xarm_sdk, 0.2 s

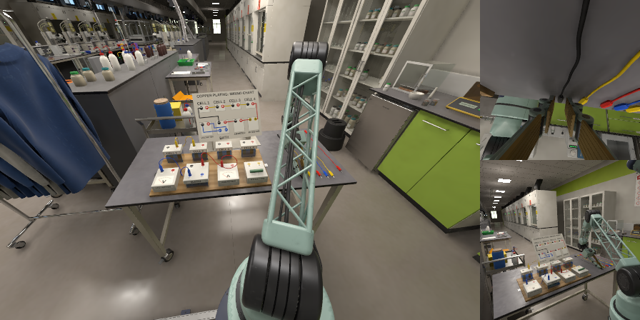R 150 -595 27, -59 64 -50, -73 -68 0, 26. Base. Camera 31 141 645, 46 -62 -63, -80 -60 0
arm.set_servo_cartesian([149.9, -594.6, 27.3, 180.0, 60.3, -47.2])
arm.set_gripper_position(123)
base.move(0.0, 0.0, 0.0)

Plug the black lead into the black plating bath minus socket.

arm.set_servo_cartesian([149.9, -594.6, 27.3, 179.9, 59.8, -47.3])
arm.set_gripper_position(0)
base.move(0.1, 0.1, 0.0)
